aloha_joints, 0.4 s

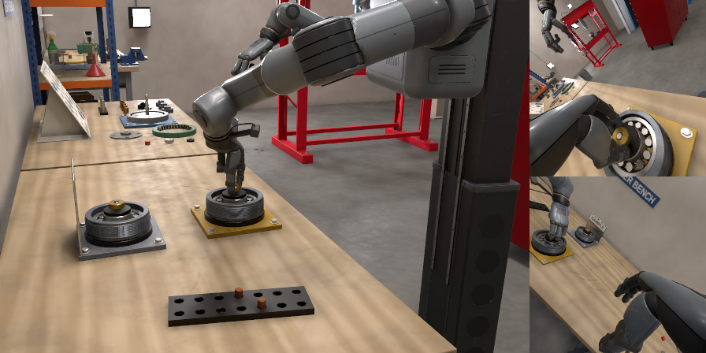R joints -34 48 46 134 79 -80 -15, 356 -467 267, 0 0 -100, 95 33 0, 71, tips 17 3 124, 28 90 125, 6 90 125, -13 40 67. L joints 69 40 -86 99 103 -44 -48, 463 -45 92, 0 0 -100, 30 95 0, 28, tips 17 -25 124, 26 -71 125, 6 -68 125, -13 -40 66. Torso joints 785. Camera 574 1158 492, -15 -94 -30, -99 15 0
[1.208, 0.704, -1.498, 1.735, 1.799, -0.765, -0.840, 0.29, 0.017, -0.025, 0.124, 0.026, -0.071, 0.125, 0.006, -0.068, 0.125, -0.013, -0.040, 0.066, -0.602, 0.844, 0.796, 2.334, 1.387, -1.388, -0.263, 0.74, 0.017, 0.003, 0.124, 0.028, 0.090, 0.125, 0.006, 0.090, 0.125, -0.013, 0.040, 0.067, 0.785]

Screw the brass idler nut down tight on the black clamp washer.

[1.213, 0.586, -1.430, 1.555, 1.960, -1.036, -1.258, 0.12, 0.018, -0.037, 0.121, 0.025, -0.065, 0.123, 0.006, -0.062, 0.122, -0.013, -0.040, 0.061, -0.600, 0.847, 0.799, 2.331, 1.391, -1.390, -0.263, 0.74, 0.017, 0.003, 0.124, 0.028, 0.090, 0.124, 0.006, 0.090, 0.125, -0.013, 0.040, 0.066, 0.784]
